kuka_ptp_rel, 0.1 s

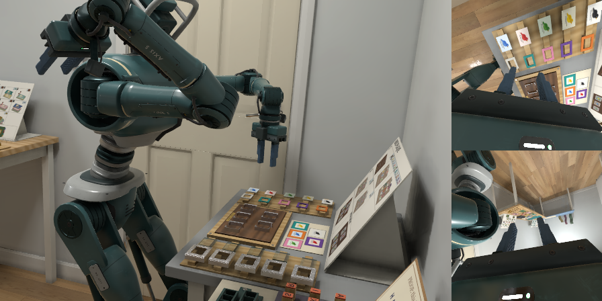R joints 90 6 50 116 18 98 51, 66 -416 1228, -77 29 -57, -34 -94 -2, 43. L joints 94 55 -96 122 -90 86 -54, 384 205 941, 1 0 -100, 86 -51 1, 43. Torso joints 381. Base. Camera 648 -1158 1282, -28 93 -22, 95 30 6

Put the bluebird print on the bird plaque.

R: PTP_REL {A1 -0.25, A2 -0.44, A3 -1.56, A4 0.04, A5 -4.91, A6 1.62, A7 0.27}
L: PTP_REL {A1 -1.08, A2 2.03, A3 -0.83, A4 1.47, A5 -1.68, A6 -1.02, A7 3.59}
